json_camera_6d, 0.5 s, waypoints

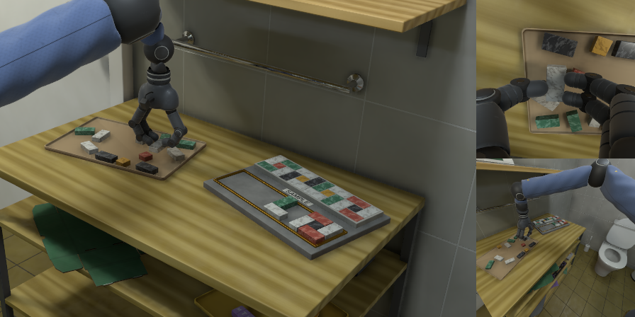R -213 -40 1703, -6 89 45, -91 -23 35, 20, tips 0 -22 159, 15 20 160, -15 21 160. Base. Camera 793, 5 -90 -44
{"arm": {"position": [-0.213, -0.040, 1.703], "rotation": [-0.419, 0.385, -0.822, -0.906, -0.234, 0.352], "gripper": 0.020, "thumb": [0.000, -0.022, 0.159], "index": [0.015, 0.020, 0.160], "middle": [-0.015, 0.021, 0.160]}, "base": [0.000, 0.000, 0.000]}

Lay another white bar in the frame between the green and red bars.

{"arm": {"position": [-0.047, 0.016, 1.605], "rotation": [0.037, 0.451, -0.892, -0.998, -0.036, -0.059], "gripper": 0.005, "thumb": [0.000, -0.019, 0.157], "index": [0.015, 0.018, 0.159], "middle": [-0.015, 0.019, 0.159]}, "base": [0.000, 0.000, 0.000]}
